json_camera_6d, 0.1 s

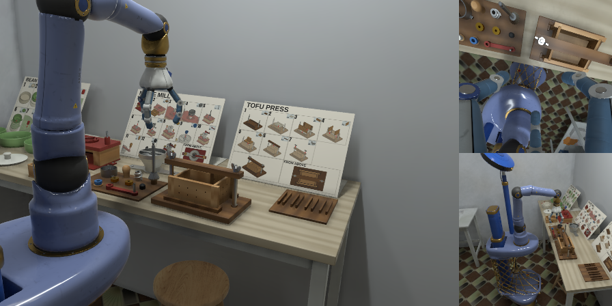R -208 -96 1116, -3 95 30, 74 22 -63, 90, tips 0 -53 146, 45 27 146, -46 26 147. Base. Camera 1363, 4 -96 -29
{"arm": {"position": [-0.208, -0.096, 1.116], "rotation": [0.667, -0.202, 0.717, 0.744, 0.225, -0.629], "gripper": 0.090, "thumb": [0.000, -0.053, 0.146], "index": [0.045, 0.027, 0.146], "middle": [-0.046, 0.026, 0.147]}, "base": [0.000, 0.000, 0.000]}

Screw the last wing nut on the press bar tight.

{"arm": {"position": [-0.217, -0.103, 1.094], "rotation": [0.667, -0.192, 0.720, 0.744, 0.220, -0.631], "gripper": 0.090, "thumb": [0.000, -0.054, 0.146], "index": [0.046, 0.027, 0.146], "middle": [-0.046, 0.026, 0.147]}, "base": [0.000, 0.000, 0.000]}
